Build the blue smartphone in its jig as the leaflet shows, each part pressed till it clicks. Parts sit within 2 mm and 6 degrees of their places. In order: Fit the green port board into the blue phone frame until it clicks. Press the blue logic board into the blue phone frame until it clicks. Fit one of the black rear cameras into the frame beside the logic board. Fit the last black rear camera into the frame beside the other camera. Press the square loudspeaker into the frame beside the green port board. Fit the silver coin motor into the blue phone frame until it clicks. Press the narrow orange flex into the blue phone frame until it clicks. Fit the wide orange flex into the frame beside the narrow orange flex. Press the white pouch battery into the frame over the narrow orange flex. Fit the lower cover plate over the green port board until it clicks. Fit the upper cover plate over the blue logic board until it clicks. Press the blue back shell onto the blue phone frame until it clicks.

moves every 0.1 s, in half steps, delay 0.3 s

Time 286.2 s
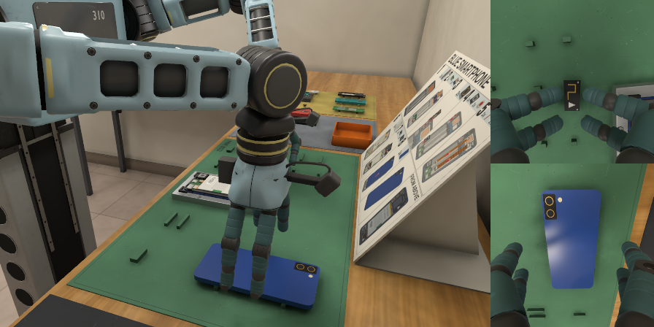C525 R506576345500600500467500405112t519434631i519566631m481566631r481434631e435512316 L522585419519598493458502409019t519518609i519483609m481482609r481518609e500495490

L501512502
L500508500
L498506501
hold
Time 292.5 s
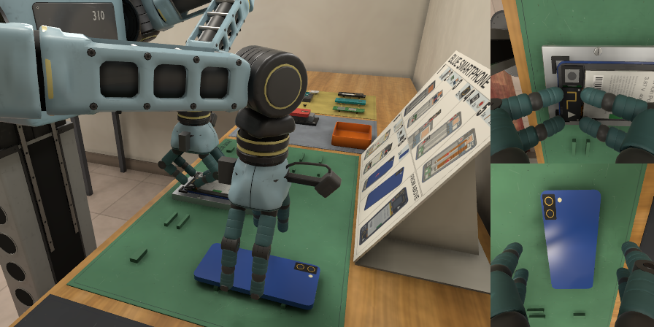C525 R506576344500600500467500405112t519434631i519566631m481566631r481434631e435512316 L477585404497600501594503467016t519516608i519484609m481484609r481515608e497490467

hold
hold
L498498501t500495500i500505500m500504500r500496500
L498496501
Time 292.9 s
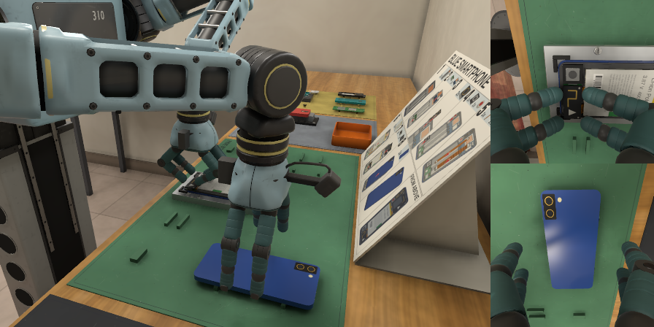C525 R506576344500600500467500405112t519434631i519566631m481566631r481434631e435512316 L477584404497600501594503467018t519517609i519483609m481483609r481517608e496489467

L498498501499498498500t500495500m500504500r500496500
L498500501t500496500i500504500m500504500r500496500
L497502502498500497500t500499500i500501500m500501500r500499500
Lt500498499i500503499m500503499r500497499
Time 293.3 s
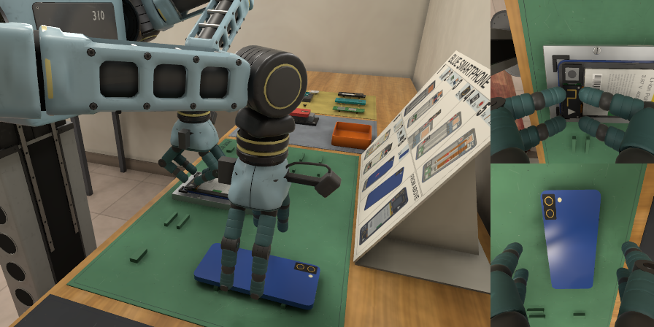C525 R506576344500600500467500405112t519434631i519566631m481566631r481434631e435512316 L477584404497600501594503467010t519513609i519487609m481486609r481514609e496489467

L498500501498500497500t500499500i500502500m500502500r500497500
L497500500t500498499i500502499m500502499r500498499
L498504501t500497498i500504498m500504498r500496498
L498508501t500499500i500501500m500501500r500499500
